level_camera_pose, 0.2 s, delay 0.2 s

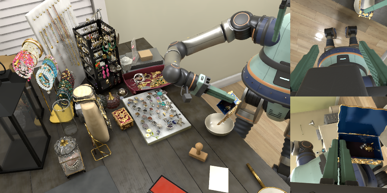R 260 627 684, 89 36 -26, -28 91 29, 2. L 386 383 644, 0 100 0, -79 0 61, 80. Camera 775, -5 65 75, 100 7 0
R565657421589536474472591529002 L597596411500600500421500561080

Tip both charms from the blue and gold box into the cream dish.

R562658418595522479488590542000
